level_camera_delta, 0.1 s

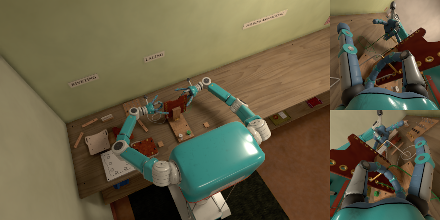R 54 1210 874, -87 14 -47, 13 99 5, 0, tips 0 -6 111, 79 0 120, 0 7 111, -79 0 120. L -78 1211 819, 89 15 43, 13 -99 6, 0, tips 0 5 111, 87 0 116, 0 -7 112, -79 0 120. Base. Camera 1379, -4 84 54, 100 5 0

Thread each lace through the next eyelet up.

R500500500t500504497i500500500m500494496r500500500 L500500500500500500501t500497498i500500500m500508494r499500500 B500500500
